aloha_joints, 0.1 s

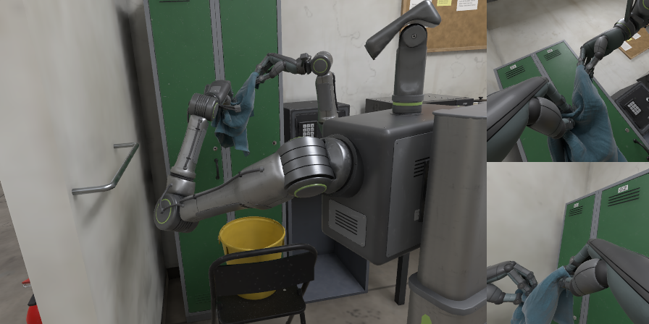R joints 72 7 113 30 -89 39, 671 47 1342, 40 70 -59, 72 15 67, 0, tips 21 47 149, 27 63 150, 8 60 151, -15 57 145, -32 60 130. L joints 50 37 123 51 -61 17, 677 161 1261, 65 -54 -53, -41 35 -85, 2, tips 14 -44 148, 25 -61 150, 6 -67 153, -15 -58 145, -33 -60 130. Torso joints 656. Camera -438 673 1400, 86 -42 -29, -46 -89 -6
[0.867, 0.639, 2.151, 0.898, -1.069, 0.291, 0.02, 0.014, -0.044, 0.148, 0.025, -0.061, 0.150, 0.006, -0.067, 0.153, -0.015, -0.058, 0.145, -0.033, -0.060, 0.130, 1.254, 0.114, 1.974, 0.530, -1.545, 0.683, 0.00, 0.021, 0.047, 0.149, 0.027, 0.063, 0.150, 0.008, 0.060, 0.151, -0.015, 0.057, 0.145, -0.032, 0.060, 0.130, 0.656]

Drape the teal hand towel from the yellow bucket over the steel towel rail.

[0.842, 0.581, 2.134, 0.926, -1.003, 0.225, 0.00, 0.022, -0.080, 0.132, 0.023, -0.038, 0.139, 0.006, -0.048, 0.143, -0.015, -0.058, 0.145, -0.033, -0.060, 0.130, 1.330, 0.091, 1.928, 0.474, -1.567, 0.535, 0.00, 0.022, 0.085, 0.130, 0.023, 0.040, 0.140, 0.006, 0.048, 0.144, -0.015, 0.058, 0.145, -0.032, 0.060, 0.130, 0.656]
